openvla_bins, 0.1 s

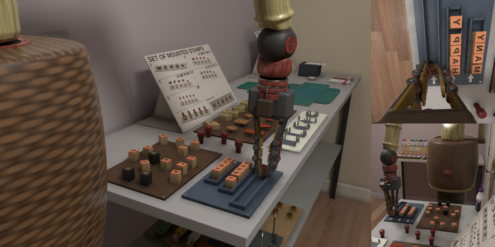R 187 93 847, -2 95 32, -86 -18 48, 19. Camera 395, 1 -95 -32

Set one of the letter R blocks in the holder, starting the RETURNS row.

128 129 128 128 128 128 22
